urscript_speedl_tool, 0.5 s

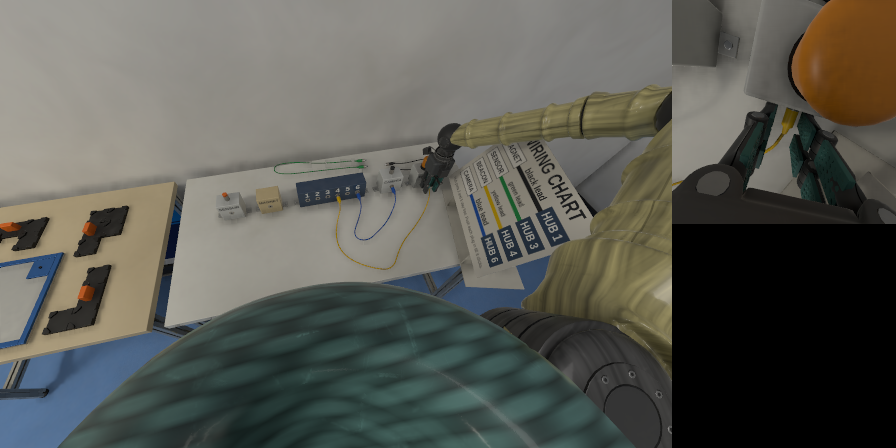R 374 747 672, 0 100 0, 98 0 22, 28. Base. Head -14 57. Camera 797, 0 84 55, 100 0 0

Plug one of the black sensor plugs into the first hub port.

speedl(in_tool([-0.008, 0.000, -0.079, 0.00, 0.00, 0.00]), a=5)
rq_move(192)
set_base([0.000, 0.000, 0.000])
set_head([0.00, 0.00])
